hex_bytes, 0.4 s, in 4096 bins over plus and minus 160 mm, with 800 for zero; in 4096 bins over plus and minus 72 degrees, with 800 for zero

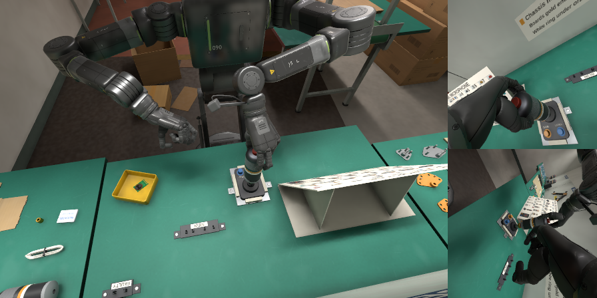R -150 533 399, 9 88 -46, 99 -1 17, 25, tips 16 20 106, 16 75 107, 7 44 74, -10 40 66, -21 39 59. L 81 528 354, 0 100 1, -40 -1 91, 50, tips 16 -12 124, 24 -77 125, 6 -78 125, -10 -40 61, -21 -39 56. Base. Camera 734, -2 81 59, 100 2 0

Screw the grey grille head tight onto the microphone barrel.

800800800800800800BE180080080080080080080080080080080080080080080080C80C8028017F9C90A238008008008008008008008008008027FC7DC7F87FF7E3800800800
